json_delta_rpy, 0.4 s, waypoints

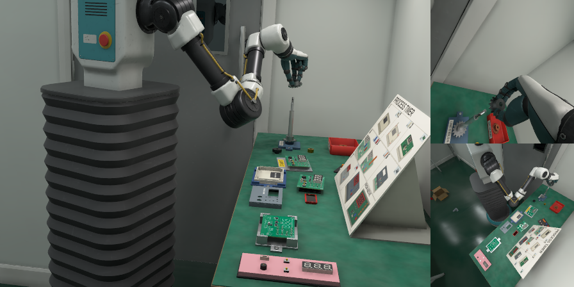R 513 -366 247, 31 -11 -94, 94 -9 32, 19, tips 15 28 124, 24 62 125, 6 63 125, -10 43 56, -22 42 51. Base. Camera -1198 -1031 464, 84 48 -25, 50 -86 4

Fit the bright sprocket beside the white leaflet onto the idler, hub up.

{"arm": {"position": {"x": 7.6, "y": 5.0, "z": -15.4}, "rotation": {"roll": 3.2, "pitch": 6.3, "yaw": -2.5}, "grip": 0.05, "thumb": {"thumb_x": 2.0, "thumb_y": 22.0, "thumb_z": -7.1}, "index": {"index_x": -2.0, "index_y": -11.4, "index_z": -3.8}, "middle": {"middle_x": -0.4, "middle_y": -10.4, "middle_z": -4.2}, "ring": {"ring_x": -0.3, "ring_y": -0.6, "ring_z": 0.2}, "little": {"little_x": 0.7, "little_y": -0.8, "little_z": 0.5}}, "base": {"forward": -0.2, "left": 0.0, "turn_left": 0.0}}
